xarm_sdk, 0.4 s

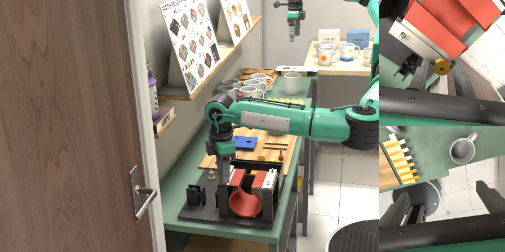R 517 -396 307, 0 0 -100, 0 -100 0, 110. L 506 670 148, 0 -1 -100, -58 81 -1, 39. Base. Camera 69 1851 849, 38 -84 -39, -92 -38 -7
right.set_servo_cartesian([516.6, -396.3, 306.8, -180.0, 0.1, 0.0])
right.set_gripper_position(850)
left.set_servo_cartesian([505.9, 670.5, 147.9, -179.4, -0.3, -144.5])
left.set_gripper_position(301)
base.move(0.0, 0.0, 0.0)

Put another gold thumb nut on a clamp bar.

right.set_servo_cartesian([516.7, -396.4, 306.8, -180.0, 0.0, 0.0])
left.set_servo_cartesian([506.4, 656.5, 170.8, -179.4, -0.3, -138.7])
left.set_gripper_position(332)
base.move(0.0, 0.1, 0.0)
